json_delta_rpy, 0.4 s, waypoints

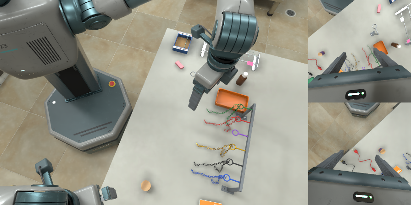R 640 63 177, 0 0 -100, 0 100 0, 128. L 464 482 221, 0 0 -100, -46 89 0, 110. Camera 678 240 797, -38 13 -92, 35 94 -1

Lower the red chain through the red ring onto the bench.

{"right": {"position": {"x": 0.0, "y": -0.1, "z": 0.1}, "rotation": {"roll": 0.1, "pitch": -0.1, "yaw": 0.0}}, "left": {"position": {"x": -1.4, "y": -1.5, "z": 5.1}, "rotation": {"roll": 0.1, "pitch": 0.2, "yaw": 0.0}}}
